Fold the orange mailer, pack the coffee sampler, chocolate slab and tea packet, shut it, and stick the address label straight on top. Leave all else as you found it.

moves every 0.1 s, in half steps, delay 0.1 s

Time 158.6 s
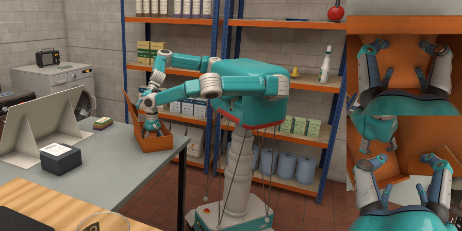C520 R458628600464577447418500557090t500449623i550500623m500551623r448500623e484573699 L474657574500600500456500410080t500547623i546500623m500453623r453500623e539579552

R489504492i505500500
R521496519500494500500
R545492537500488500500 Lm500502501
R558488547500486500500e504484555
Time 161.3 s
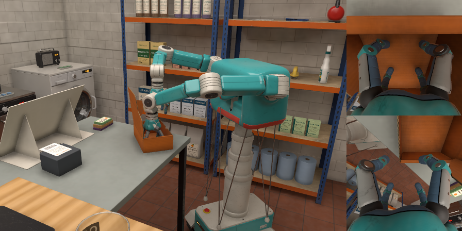C520 R478629617500600500410500544080t500453623i546500623m500547623r454500623e486566688 L475656574501600500456500410079t500547623i547500624m500454623r451500624e539578552

R504496499 L509392495502500502500t500505500i504500499m500494500r498500500
R508500487e502496484 L515418478508500503500
R513504470 L523450457516500504500
R520504450 L534466432523500508500r499500499
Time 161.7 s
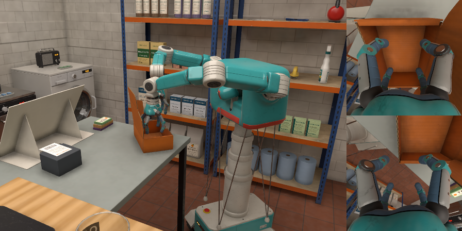C520 R478629616500600500410500544080t500453623i546500623m500547623r453500623e486565687 L476636571499600502456501410086t500550623i550500624m500450623r449500624e542564546

R524504437 L545470414527498508500e563476388
R525506429 L548472406529498510500e574488388
R519510430 L547474406531500511500e576500398
R484516443 L538476409528504512500e574514412
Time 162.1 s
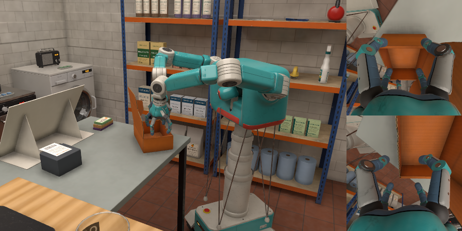C520 R482631603500600500410500544080t500453623i546500623m500547623r453500623e488567674 L484630555493598521456516412089t500551623i551500624m500449623r448500623e555559524

R450526458 L527482413526508516500e565524429
R445534476 L508490430517512519500e544530452
R461540488498498502500 L488496448511516522500e520530475
R474562496 L466504455506524529500e500544488
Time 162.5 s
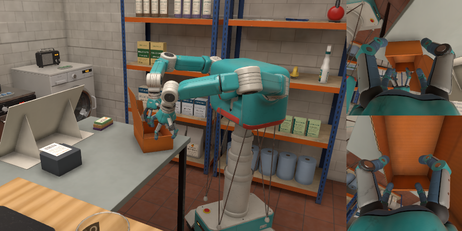C520 R475637593501600501410500544080t500453623i546500623m500547623r453500623e491573663 L489626537483591539449526418089t500552623i551500624m500449623r448500623e568563508

R480584501 L449510450505532537500e486554500
R486580502 L441516447502536541500e472562510
R488556500 L441512451502534541500
R492540499 L457508465501526533500
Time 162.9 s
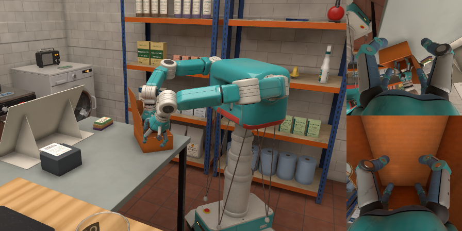C520 R470652593500600500410500543080t500453623i546500623m500547623r453500623e491583660 L478628526471583548427514433089t500552623i551500624m500449623r448500623e565574508

R494528499 L471504475501518522500
R500526502 L486504488500508512500
R500526502 L490502497499502504500
Ri502500500r502500501
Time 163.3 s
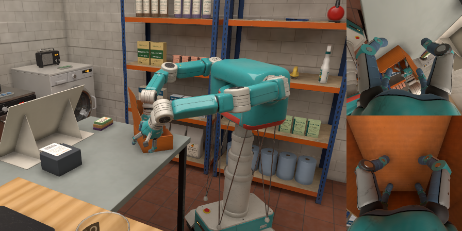C520 R468656592499600500410499544081t500453623i545500623m500547623r452500622e492586659 L472630521464577554417501444089t500552623i551500624m500449623r448500623e559582512

Ri503500501r503500502
Ri504500501
Rt500501500m500500501r504500502
Le504518499
Ri505500501r505500502
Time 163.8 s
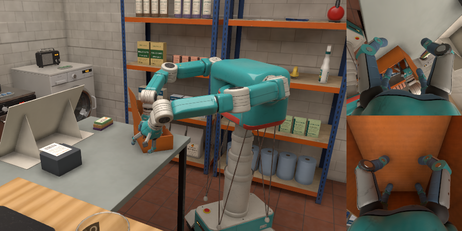C520 R468656592499600500410499544081t500453623i545500622m500547623r451500622e492586658 L471630521464577553417500444089t500552623i551500624m500449623r448500623e559582512

Rm500500501 Le502524500
Ri506500501
R499526504m500500501r506500502 Le500524502
hold
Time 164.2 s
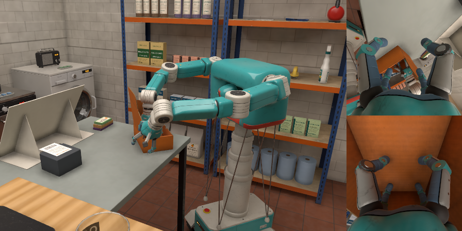C520 R468656592499600500410499544080t500454623i545500623m500547623r451500623e493586658 L471630521464577553417500444089t500552623i551500624m500449623r448500623e559586512

Ri507500501 Le502518502
Rr507500501
Ri508500501
hold
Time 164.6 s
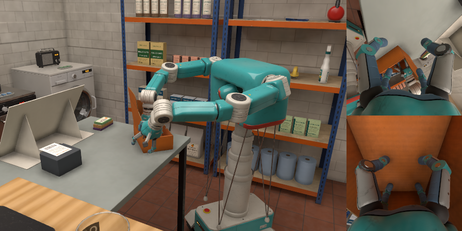C520 R468656592499600500410499543080t500454623i545500623m500547623r452500623e493586658 L471630521464577553417500444089t500552623i551500624m500449623r448500623e559590513

Rr508500501
Ri509500501 L498500502
L493500517
Ri509500501 L487500532
Ri510500501r509500501 L484500540
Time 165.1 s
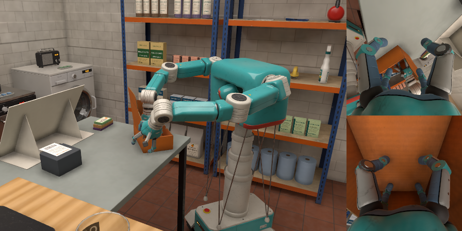C520 R468656592499600500410499543080t500454623i545500623m500547623r452500623e492586658 L471630522464577553417500444089t500552623i551500624m500449623r448500623e560590513

L490498541
L515498537500498500500
Ri510500501 L544498533500492500500
Ri510500501 L564502534500486500500
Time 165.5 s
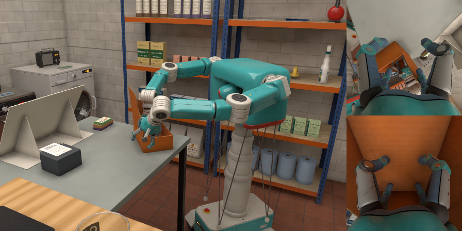C520 R468656592499600500410499543080t500454623i546500623m500547623r452500623e492586658 L472629532463577552418500443089t500552623i551500624m500449623r448500623e565591507

Rr510500502 L569508539502482500500
Ri511500501 L565512550502478498500
R500528502500500498500 L555512565500472498500
Ri511500500r510500501 L531504573500468498500r502500500
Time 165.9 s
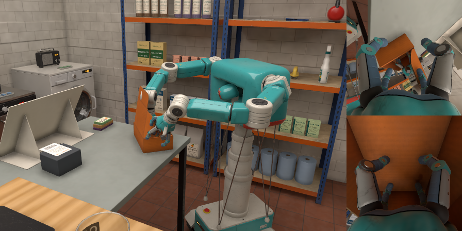C520 R468656592499600500410499543080t500454623i546500623m500547623r452500623e492586658 L485631539456577547427500432089t500552623i551500624m500449623r447500623e578590499

L505494576502466500500
L475486569502466500500
Ri511500500 L451480559502466500500
Rr510500500 L430484546500466498500r498500501
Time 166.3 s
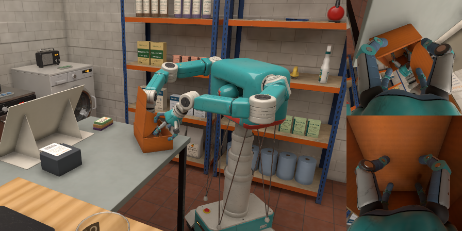C520 R469656593499600501410499543080t500454623i547500623m500547624r453500624e492586658 L486629555444576533449500414089t500551623i551500624m500449623r451500623e574585500

L420492533500468498500r497500501
L418504520500470498500e431498554
L419514512500472500500r496500500e439502556
L437516503498478500500r495500500
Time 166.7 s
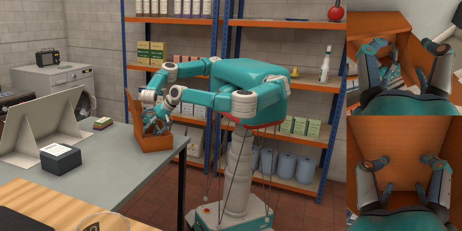C520 R468656593499600501410499544080t500454623i549500623m500547623r453500623e493586658 L472628562440577522467501406095t500552623i551500624m500443622r451500624e563584509

R506526499i504500501 L464518495m500516503r495500499
Ri501500501r504500500 L509508497498498500500m500508501r496500499
Ri498500501r501500501 L547492497500508500500m500502500
Ri496500501r499500501 L569488498500512500500
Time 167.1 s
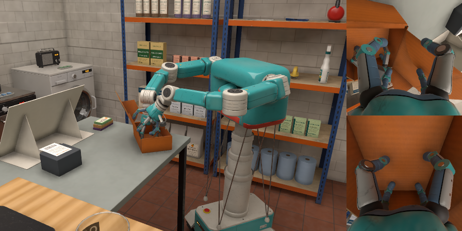C520 R468656592499600500410499544080t500454623i556500623m500547623r461500622e493586658 L466630562438577516476500403089t500551623i551500624m500449623r447500623e558585514

Rt500500501i494500501r497500502 L581490500498514498500r499500500
Rt500499501i492500501r495500502 L594500504499512496500m500493500
Ri491500501m500499500r494500502 L596488504m500501500r500500501e559482458
R506526503498502500500i490500500r492500502 L564462504500508502500t500491500i492500499m500505500r510500500
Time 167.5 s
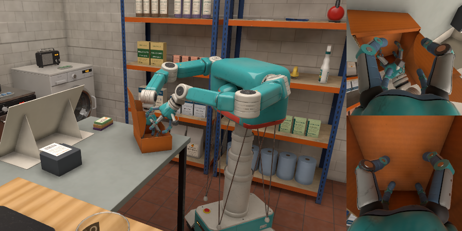C520 R468656592498600500410499543080t500454623i555500623m500547623r461500622e493586658 L482627562439577521468501405089t500552623i551500624m500449623r446500623e569583504

R505524505497500506500i489500500r491500502 L510428498499514506500t500495500i491500499r512500500
R507522505496500512500i491500500r490500502 L474408496499518508500i496500500m500505500r510500500
R507522505494500515500i498500500r488500502 L464402495500518510500i496500500m500505500
R507522507494502515500i502500500r487500502 L464400495500518510500t500499500
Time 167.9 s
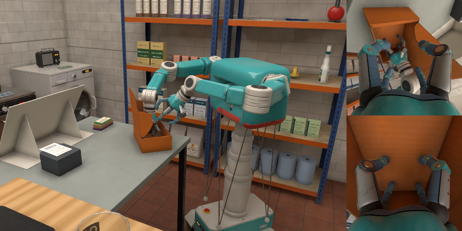C520 R468656592495600498410496543080t500453623i544500623m500547623r460500622e492584660 L488614562438574526460499408079t500546623i544500623m500454623r456500623e575576500

R509522507496502516500r486500502 L465400493499520510500t500496500m500503500
R509522505496500516500r484500502 L464408495499518508500t500495500
R509522505496500516500t500499501r482500502 L466420499501514508500t500494499i490500499m500510499r510500498
R507522505496502514500r481500501 L465440505501512506500t500499500i499500500m500501500r501500500
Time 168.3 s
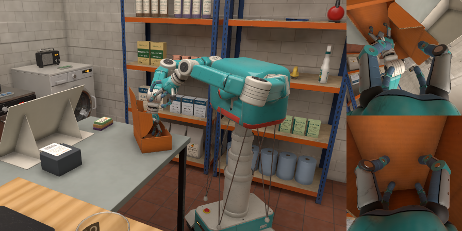C520 R468655592485599494411489544080t500454623i546500623m500547623r460500622e490581663 L481594561437570534448495415072t500543623i542500623m500458623r458500623e572570503

R507524505497502510500r480500501e498498500 L460460510499508504500
R507524505499502510500r479500501 L451478517499506504500e465490531
R507524507498502512500r478500500 L440492525e451492543
R507524507496502514500t500498501r477500500 L426502535
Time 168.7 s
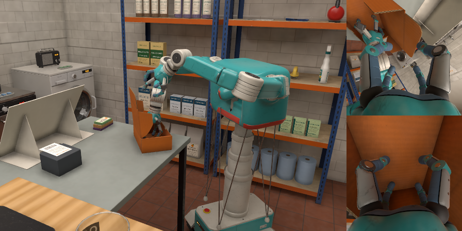C520 R469654592478597492412483544079t500454623i546500623m500547623r459500623e490579664 L472584564437568539442493419069t500542623i540500623m500460623r460500623e566567509

R505524507496502516500r477500499 L415512544i501500500m500499500r499500500
R505524507496502514500r476500499 L432512534
Rr475500499 L469506516
Rt500497501r474500499 L494500501
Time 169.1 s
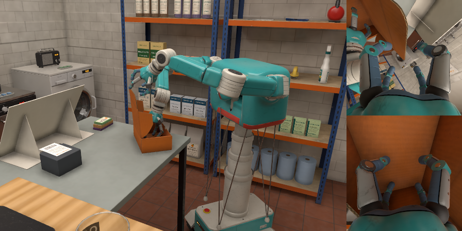C520 R469653592470595488413478544079t500454623i546500623m500547623r458500623e489576666 L457586572438568539442493419070t500542623i541500623m500459623r459500623e553568522

Rr473500498
Rr473500498
Rr473500498 L498512498500502500500
Rt500496500r472500497 L496532497
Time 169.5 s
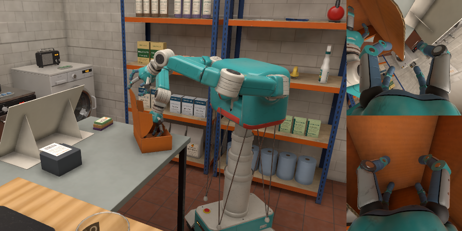C520 R469653592469594488414477545079t500454624i546500623m500547623r457500623e489576665 L456586572437567539442493419070t500542623i541500623m500459623r459500623e553568522

Rr471500497 L490544497500502500500
L481542495
Rr471500496 L483538493
Rr470500496 L490540497t500499500i499500500m500501500r501500500
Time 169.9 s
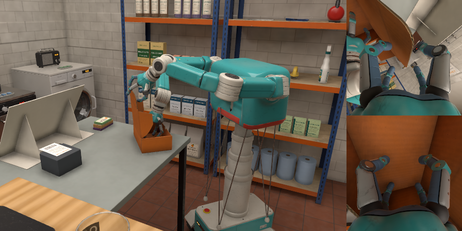C520 R469653592468594488414477545080t500453623i546500623m500547623r456500623e489576665 L454595571438567540441493420070t500542623i541500623m500459623r459500623e552574523

L500528500t500491500i491500500m500509500r509500500
Rr470500496 L504512503t500488500i488500500m500512500r512500500
Rr470500496 L504500503t500488500i488500500m500512500r512500500
Rr470500496 L504496503500500502500t500487500i488500500m500512500r513500500
